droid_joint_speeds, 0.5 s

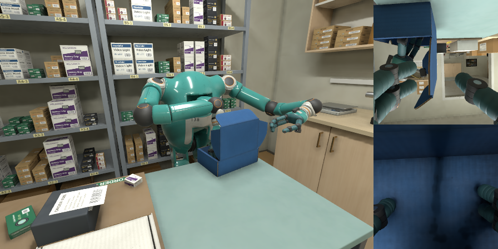R joints 77 40 -65 111 -125 92 -14, 474 -51 21, 39 2 -92, 13 -99 4, 92, tips 0 -54 145, 12 54 147, -12 56 146. L joints 44 52 -14 83 -57 76 18, 515 183 133, 9 -95 -30, 99 6 9, 42, tips 0 30 145, 12 -29 146, -12 -29 146. Torso joints 478. Base. Camera 1043 -442 392, -89 34 -30, 37 93 -3

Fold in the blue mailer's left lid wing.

[0.00, 0.00, 0.00, 0.00, 0.00, 0.00, 0.00, 0.27, 0.000, -0.002, 0.000, 0.000, 0.000, 0.000, 0.000, -0.002, 0.002, 0.26, -0.25, -0.15, -0.29, -0.11, -0.12, 0.08, 0.67, 0.000, 0.000, 0.000, 0.000, 0.000, 0.000, 0.000, 0.000, 0.000, -0.001, 0.000, 0.000, 0.000]
